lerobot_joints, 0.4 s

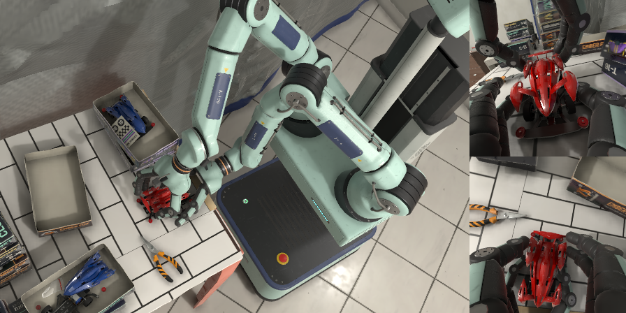R joints -8 33 10 116 114 -37 -10, 628 -119 65, 43 -2 -90, 11 -99 7, 66, tips 0 -45 177, 15 43 178, -15 44 178. L joints -65 75 -17 119 81 -84 105, 575 -121 19, 98 -1 -21, -4 -99 -15, 94, tips 0 47 178, 15 -93 177, -15 -46 178. Torso joints 383. Camera 978 395 1547, -38 -31 -87, -83 52 17
{"right_j1.pos": -8.2, "right_j2.pos": 33.3, "right_j3.pos": 10.1, "right_j4.pos": 116.1, "right_j5.pos": 113.9, "right_j6.pos": -37.2, "right_j7.pos": -9.8, "right_grip.pos": 43, "right_thumb_x.pos": 0.0, "right_thumb_y.pos": -45.0, "right_thumb_z.pos": 176.6, "right_index_x.pos": 15.2, "right_index_y.pos": 42.6, "right_index_z.pos": 178.1, "right_middle_x.pos": -15.2, "right_middle_y.pos": 44.3, "right_middle_z.pos": 178.3, "left_j1.pos": -65.0, "left_j2.pos": 74.9, "left_j3.pos": -17.0, "left_j4.pos": 119.1, "left_j5.pos": 81.1, "left_j6.pos": -83.6, "left_j7.pos": 105.3, "left_grip.pos": 62, "left_thumb_x.pos": 0.0, "left_thumb_y.pos": 46.8, "left_thumb_z.pos": 177.6, "left_index_x.pos": 15.2, "left_index_y.pos": -93.1, "left_index_z.pos": 177.0, "left_middle_x.pos": -15.2, "left_middle_y.pos": -46.1, "left_middle_z.pos": 178.3, "t1.pos": 383.2}

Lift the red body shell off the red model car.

{"right_j1.pos": -7.5, "right_j2.pos": 30.7, "right_j3.pos": 12.5, "right_j4.pos": 114.6, "right_j5.pos": 121.4, "right_j6.pos": -40.7, "right_j7.pos": -15.5, "right_grip.pos": 34, "right_thumb_x.pos": 0.0, "right_thumb_y.pos": -31.5, "right_thumb_z.pos": 174.6, "right_index_x.pos": 15.2, "right_index_y.pos": 33.7, "right_index_z.pos": 176.3, "right_middle_x.pos": -15.2, "right_middle_y.pos": 33.5, "right_middle_z.pos": 177.1, "left_j1.pos": -64.8, "left_j2.pos": 75.2, "left_j3.pos": -16.9, "left_j4.pos": 119.0, "left_j5.pos": 81.1, "left_j6.pos": -83.3, "left_j7.pos": 104.9, "left_grip.pos": 52, "left_thumb_x.pos": 0.0, "left_thumb_y.pos": 37.3, "left_thumb_z.pos": 176.5, "left_index_x.pos": 15.2, "left_index_y.pos": -93.5, "left_index_z.pos": 176.8, "left_middle_x.pos": -15.2, "left_middle_y.pos": -27.0, "left_middle_z.pos": 175.5, "t1.pos": 382.8}
